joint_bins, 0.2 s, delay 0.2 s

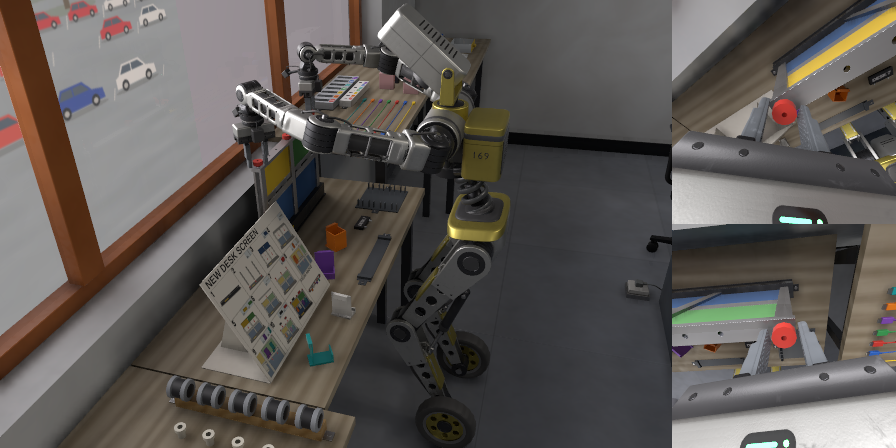R joints 109 26 -100 57 -75 98 -159, 566 -203 337, 0 0 -100, 17 -99 0, 37. L joints 109 32 -98 61 -77 99 164, 557 238 337, 1 -1 -100, -71 -70 0, 38. Torso joints 378. Base. Camera -246 1697 1055, 31 -81 -50, -94 -34 -4

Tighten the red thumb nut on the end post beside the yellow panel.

128 128 128 128 128 128 131 46 128 128 128 128 128 128 125 45 128 128 128 128
